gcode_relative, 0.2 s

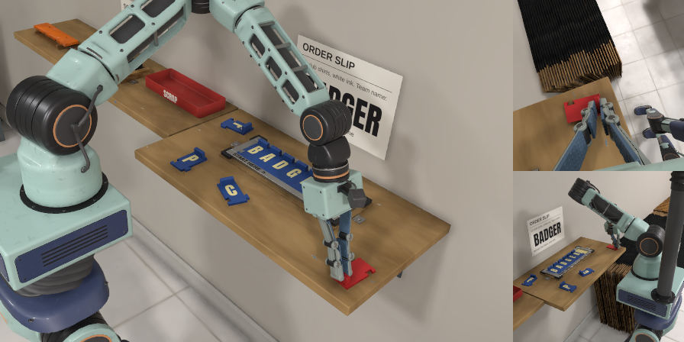R 371 -375 32, -3 -32 -95, -100 7 1, 9. Base. Camera -285 -796 752, 58 59 -56, 73 -68 6

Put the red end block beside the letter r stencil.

G91 G1 X0.0 Y0.0 Z6.1 A0.0 B0.1 C0.5 S0.0
